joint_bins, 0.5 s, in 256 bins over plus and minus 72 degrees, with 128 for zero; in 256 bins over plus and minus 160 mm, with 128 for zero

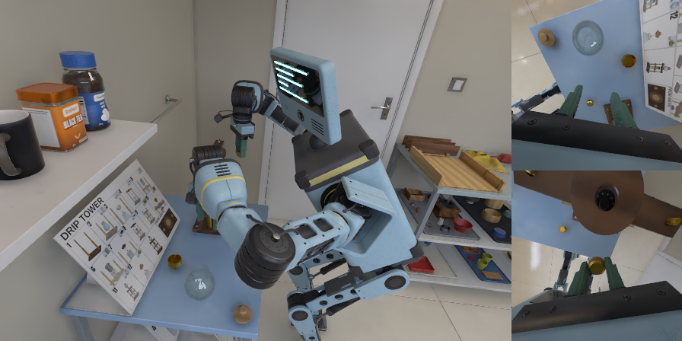R joints 149 22 -78 102 -63 104 -124, 424 -56 304, 0 0 -100, 50 -87 0, 29. L joints 141 51 -86 111 105 -101 122, 478 242 210, 0 0 -100, 87 -49 0, 51. Torso joints 271. Base. Camera 324 891 754, 4 -88 -48, -99 -8 7

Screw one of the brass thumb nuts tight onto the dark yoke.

131 131 129 97 121 144 97 30 128 128 128 128 128 128 128 118 128 128 128 128
